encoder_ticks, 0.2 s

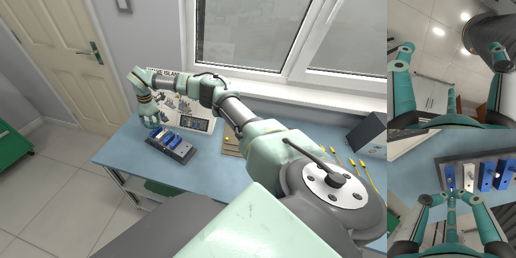R joints 81 27 -84 66 -133 107 22, 618 -209 882, 1 0 -100, -95 31 -1, 0, tips 0 -7 146, 7 4 147, -7 4 146. L joints -12 120 28 132 -88 96 -69, 310 331 1097, 0 0 -100, 0 -100 0, 142, tips 0 82 147, 71 -41 147, -71 -41 147. Torso joints 355. Base. Head -38 46. Camera 90 -48 1391, 55 -43 -72, -61 -79 0
2972,2358,1097,2794,540,3268,2300,0,0,-7,146,7,4,147,-7,4,146,1913,3419,2367,3547,1050,3140,1260,142,0,82,147,71,-41,147,-71,-41,147,355,0,0,2048,1618,2568

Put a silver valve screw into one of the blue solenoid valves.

2971,2359,1097,2796,539,3267,2301,0,0,-2,144,-1,0,142,1,1,142,1913,3419,2367,3547,1050,3140,1260,142,0,82,147,71,-41,147,-71,-41,147,355,0,0,2048,1619,2568
